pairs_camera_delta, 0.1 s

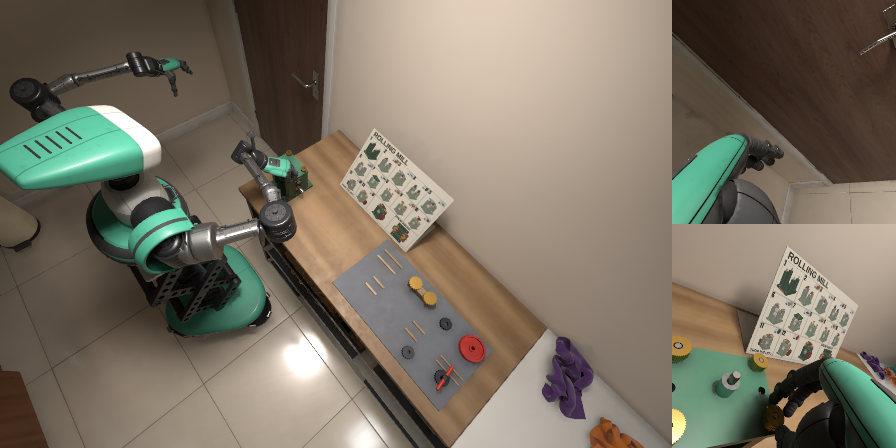R -193 -181 1245, 12 45 88, 99 -12 -7, 14, tips 9 38 122, 29 68 128, 6 66 127, -10 43 56, -22 42 51. L -632 -583 1301, -1 28 96, -36 90 -26, 96, tips 15 12 123, 21 -106 124, 4 -106 125, -13 -107 122, -28 -104 102. Base. Camera 1187, 7 -46 -88

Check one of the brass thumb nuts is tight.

R: position x=+20 y=+5 z=-30 rotation rx=+0.0 ry=+0.2 rz=+1.1 grip=+2 thumb thumb_x=+1 thumb_y=+0 thumb_z=-1 index index_x=-1 index_y=+4 index_z=-1 middle middle_x=+0 middle_y=+4 middle_z=+0 ring ring_x=+0 ring_y=+0 ring_z=+0 little little_x=+1 little_y=-1 little_z=+1 | L: position x=+0 y=+0 z=-1
